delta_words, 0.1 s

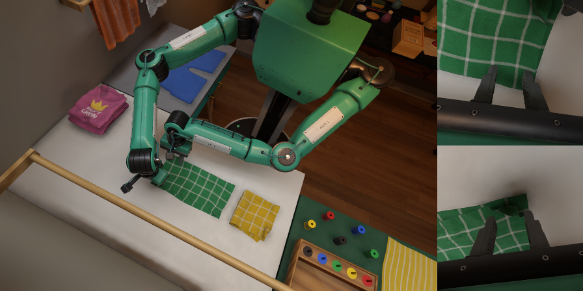R -162 834 311, 5 99 10, -86 -1 51, 39. L -100 835 397, -8 98 -17, -94 -2 34, 35. Base. Camera 1664, 8 87 49, 100 -9 0

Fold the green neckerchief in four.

R right 1 down 3 away 1 ccw 4 L left 14 down 4 away 9 cw 4 B500500500
